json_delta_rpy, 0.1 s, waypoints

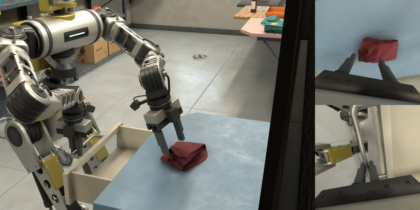R 184 -121 756, 0 1 -100, 98 22 0, 12. L 539 -83 872, 26 13 -96, 12 98 16, 68. Camera 1049 -976 1412, -49 78 -38, 85 53 0

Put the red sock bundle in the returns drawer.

{"right": {"position": {"x": -0.3, "y": -2.6, "z": 1.0}, "rotation": {"roll": -0.5, "pitch": 0.4, "yaw": 0.7}, "grip": 0.00}, "left": {"position": {"x": -0.5, "y": -0.2, "z": -0.2}, "rotation": {"roll": 0.4, "pitch": -0.3, "yaw": 0.0}}}
